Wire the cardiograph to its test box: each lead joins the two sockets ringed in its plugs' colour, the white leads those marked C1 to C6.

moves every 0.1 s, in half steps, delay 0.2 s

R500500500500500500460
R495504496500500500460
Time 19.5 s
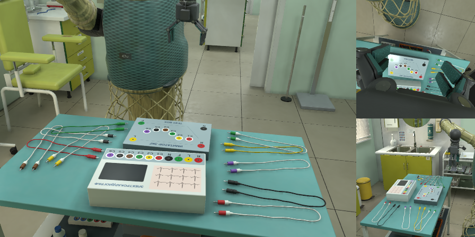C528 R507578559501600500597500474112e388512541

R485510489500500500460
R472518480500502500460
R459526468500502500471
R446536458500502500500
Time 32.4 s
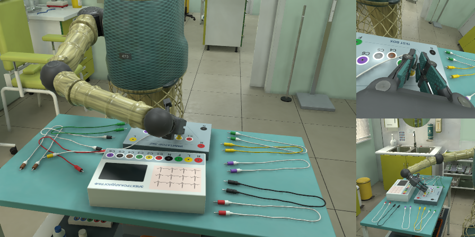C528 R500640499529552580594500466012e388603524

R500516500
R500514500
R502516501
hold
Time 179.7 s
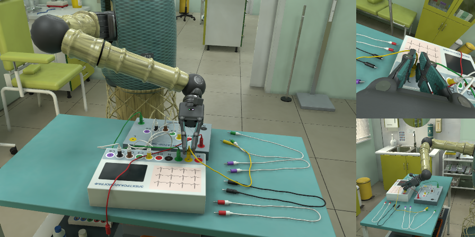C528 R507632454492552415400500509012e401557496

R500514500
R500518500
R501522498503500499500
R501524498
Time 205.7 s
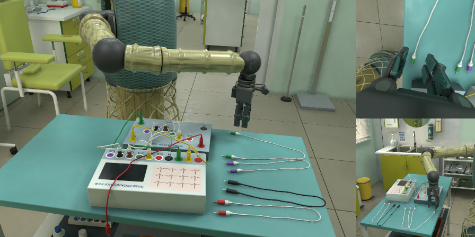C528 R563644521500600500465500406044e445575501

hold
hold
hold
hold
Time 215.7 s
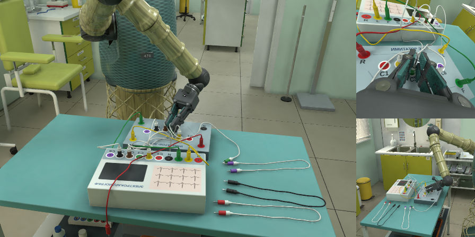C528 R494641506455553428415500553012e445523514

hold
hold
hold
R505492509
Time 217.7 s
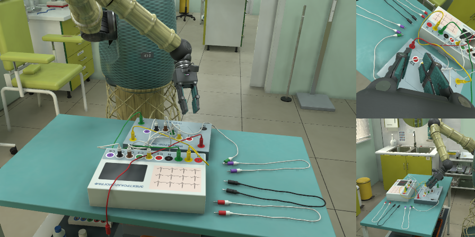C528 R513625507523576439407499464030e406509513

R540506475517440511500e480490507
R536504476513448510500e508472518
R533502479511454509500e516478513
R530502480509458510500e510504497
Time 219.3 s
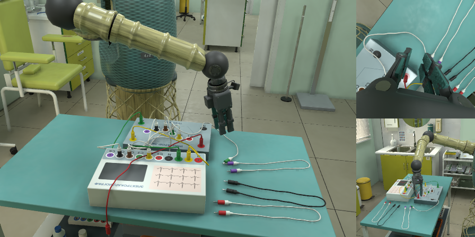C528 R540634488518598508539500408030e418543500

R522532483486446514500
R519528486489454511500
R515522489491464507500
R509516493491476505500
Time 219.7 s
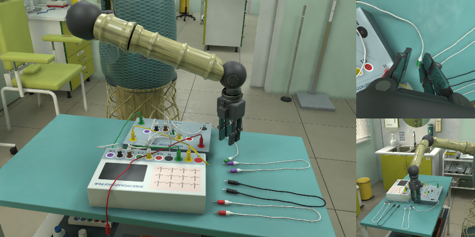C528 R545642484504600504573500432030e431549500

R504508495494486504500
R503502499497494501500
hold
hold
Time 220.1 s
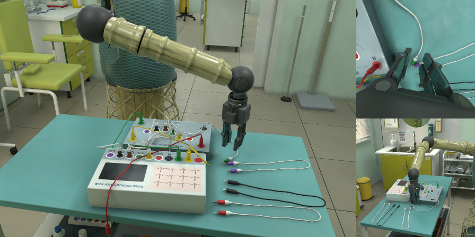C528 R547645483500600500583501445030e435550501

R499508497502496494491
R500518496506490490500
R496530494512486487500
R498534495512486486500
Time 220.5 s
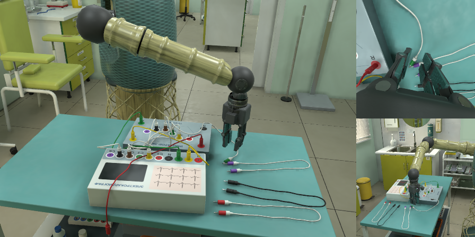C528 R547647482503600502585498448022e432552500

R501536498509490489500
R501534503504494495500
R503528503
R503522503
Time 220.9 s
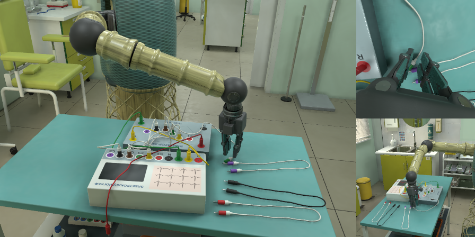C528 R547654482510599509589495454021e428561497

R499512502501500498500
hold
R500502500
R500502500500500500479
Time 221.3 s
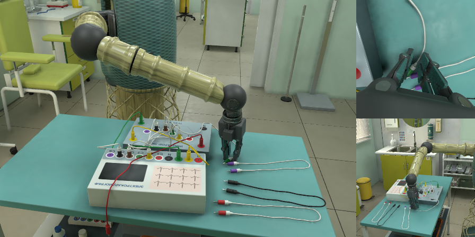C528 R547657482511599510589495455021e428563497

R500502500
hold
hold
hold
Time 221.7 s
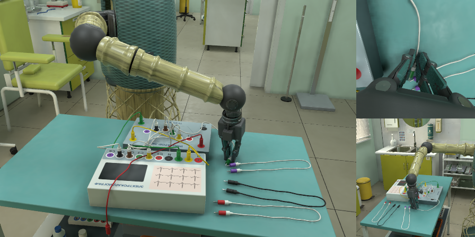C528 R547657482511599510589495455012e428563497

hold
hold
R500488500
R500474500502502501500
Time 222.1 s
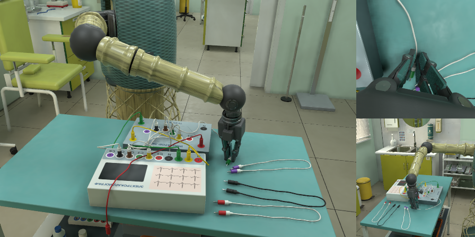C528 R547657482511599510589495455012e428563497

R496456498504512500500
R492444499508524497500
R488434497512536492500e460464499
R486430497515546489500
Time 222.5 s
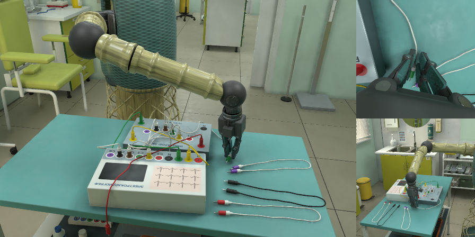C528 R546651482512599511586495449012e425559497

R483424493516552487500
R481422492515556485500
R483418495514556482500
R483418495513556479500
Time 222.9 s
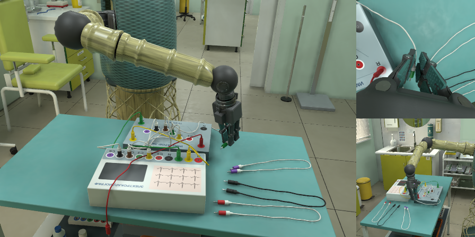C528 R543635481525596515562496422012e412551497

R480422492511556479500
R474428489508558480500
R464442487507558479500
R457452484503556477500
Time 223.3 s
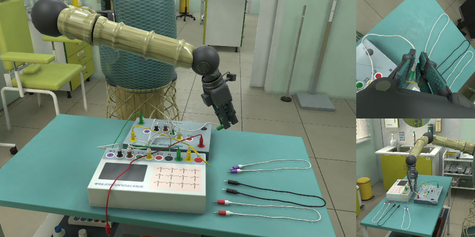C528 R539618479544589507523496403012e396540500

R447468481500554478500
R443478476499552480500
R444488477496548483500
R446494480495542485500
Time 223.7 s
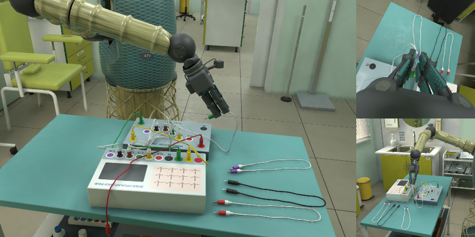C528 R529609475558581487481498402012e382525507

R446498480495540487500e469458528
R444498479495542487500e458494513
R442498478493542486500e447520502
R442498478491542485500e444540494
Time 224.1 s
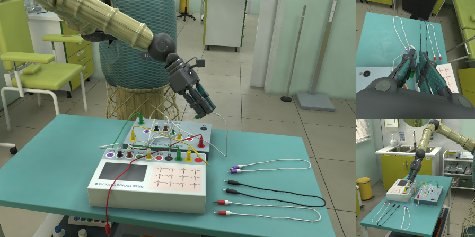C528 R517607471559573466452498412012e374516513

R434496475488548487500e444554490
R426496470485556485500e453554489
R422496470482558486500e467546491
R422494470481558488500
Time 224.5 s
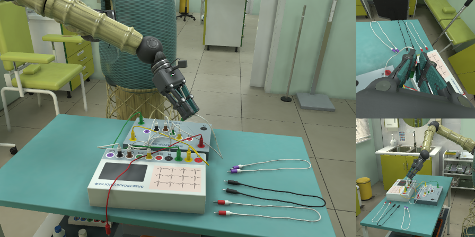C528 R502607465550564442425499434012e362525512

R422494470478558491500
R421498472479558493500
R428510475480554496500
R438522477481546499500
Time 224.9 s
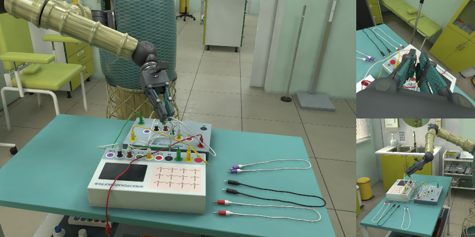C528 R485606459526550417404500471012e360531510

R451544482487536501500
R462562487491526501500
R473568491493518501500
R481562494496512500500
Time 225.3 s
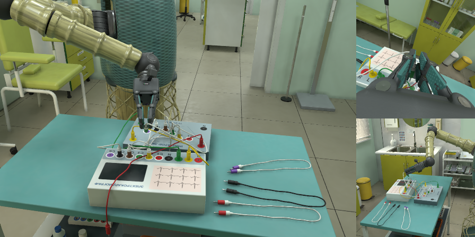C528 R472612455500539408400500500012e365537506

R490546498497508501500
R496530500
R500514500
hold
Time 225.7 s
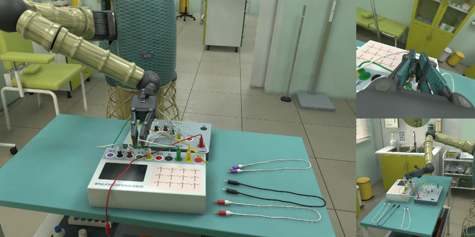C528 R469625454492536407400500508012e369544503

hold
hold
R498508504
R495516507
R496518505
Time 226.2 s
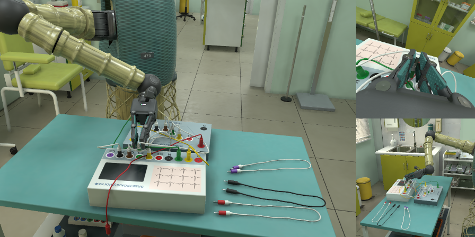C528 R469626454492536407400500508012e369545502

R500516500
R501512498
R501508498
R500508500
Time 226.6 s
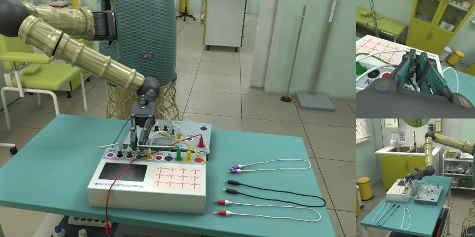C528 R468629454492536407400500508012e370547502

R499508497
R499506497
R499508497
R501508498
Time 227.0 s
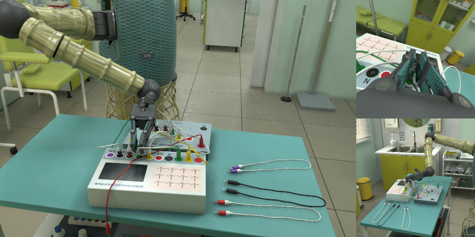C528 R468630454492536407400500508012e370547502

hold
R501510503
R502510505503500499500
R501508507509500499500
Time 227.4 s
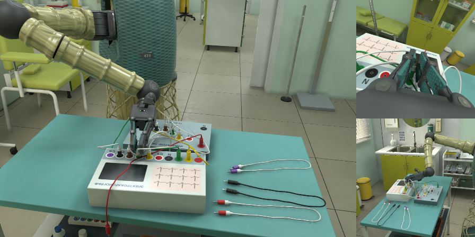C528 R468631454492536407400500508012e370548501

R502506512518500499500
R502504516522500498500
R501504518522498498500
R502506516522498498500
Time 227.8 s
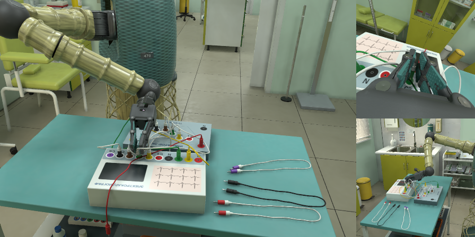C528 R468630454492541409400500509012e368547502

R503508514522500498500
R502508512518500499500
R503508510513500499500
R501508507
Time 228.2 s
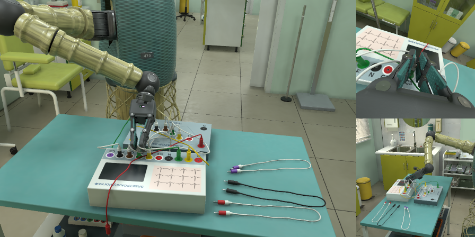C528 R468630457493554416400500509013e365545504

hold
hold
R501508507
R501510507
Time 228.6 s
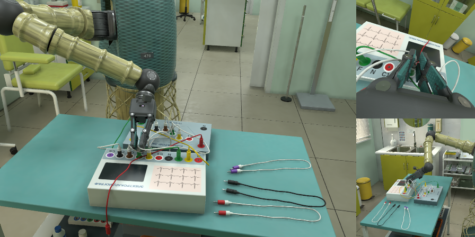C528 R468631457493556418400500509012e364545504

R502516505
R501518503
R500520500
R500522500
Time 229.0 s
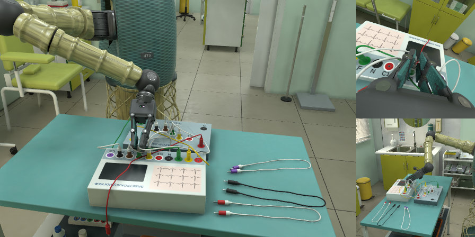C528 R468632458493556417400500509012e365546503

R501520498
R501520498
hold
hold
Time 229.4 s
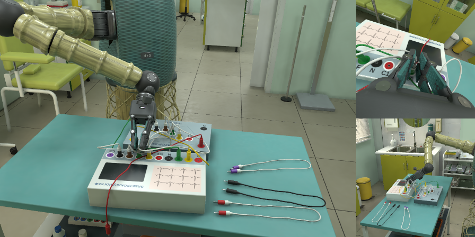C528 R468633458493556417400500509012e365546503

R501512498
R500504500
R500500500
R500498500
R502500501
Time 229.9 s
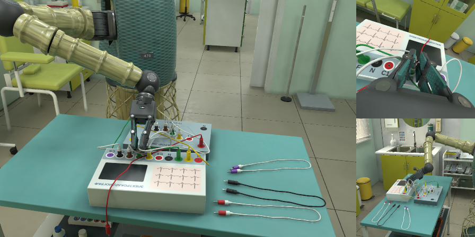C528 R468633457493557418400500509012e365546503

R502502501502500501510
R502502501502500501507
hold
hold
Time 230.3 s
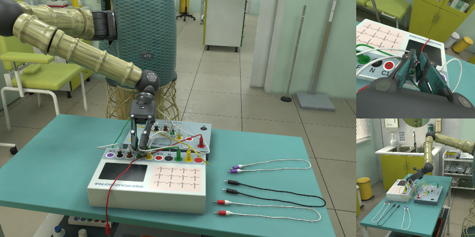C528 R468633458493557418400500509021e365546503

hold
hold
hold
hold
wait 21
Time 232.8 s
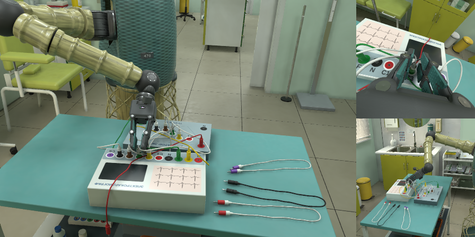C528 R468633458493558419400500509019e365546503

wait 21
R499500502
R501494509
R502484520
R505472536500498500500
R506464544502496501500
R509454536506486500500
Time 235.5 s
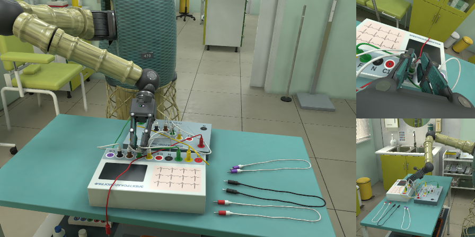C528 R468630462493558419400500508019e364544504

R517448522511474500500
R528454511515464500500
R542464504519456501511
R562480502520450504500
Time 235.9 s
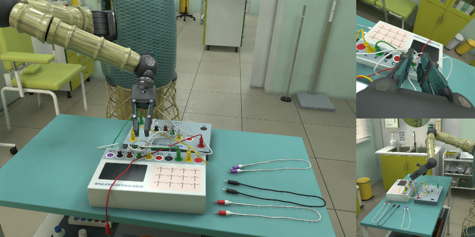C528 R471621467504562422400500495019e357537509

R579494502519446506500
R589502504520444508500
R591504505521442511500
R591504505519442512500
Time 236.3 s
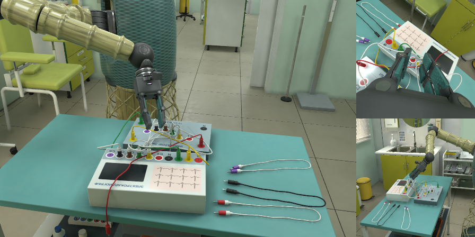C528 R485618468528573438409499459030e358533510

R591504505518442514500
R591504505517442516500e570506477
R591504505515442517500
R589506504512442518500
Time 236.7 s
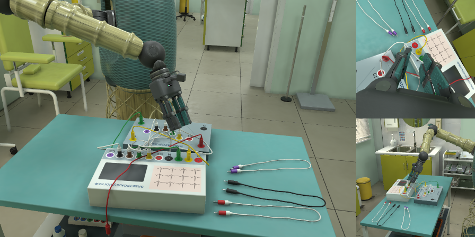C528 R504618469540584464434499425030e371531507

R589506504509442519500
R586508505507442520500
R583514504504442521500
R578522504502442522500
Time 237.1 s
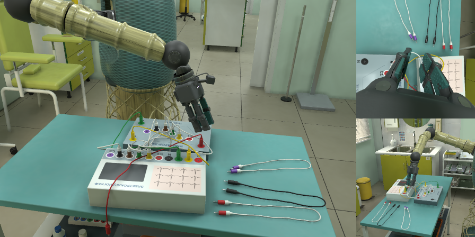C528 R526620470536593491477500403030e391538500

R572532504499444523500
R565546505497444523500
R559556505493444521500
R551562502492446520500
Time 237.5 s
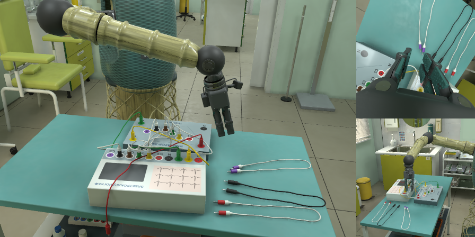C528 R540625471522597504515501401030e416547498

R545562501490448520500
R539554501489456515500
R532542500489464511500
R522530500493474508500
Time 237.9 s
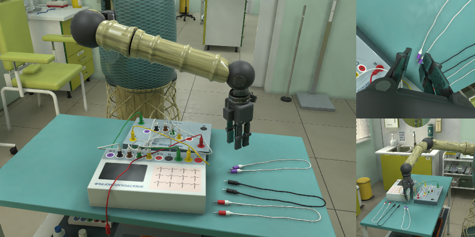C528 R551640471504600504555501416030e436556500

R513520501494484504500
R504508500
hold
R500498500500500500500
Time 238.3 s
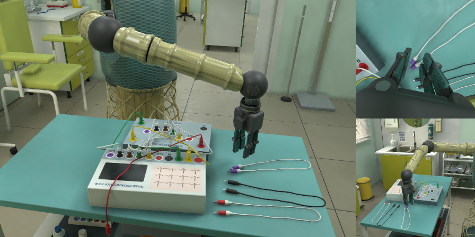C528 R555645471500600500566500425030e442558502

hold
hold
R498510499502500494489
R497522497505502489500
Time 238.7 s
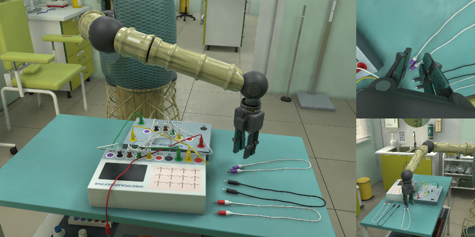C528 R555645471500600500566500425030e442558502

R495534496506502485500
R497538497506502485500
R500536500504500491500
R502530501502500494500
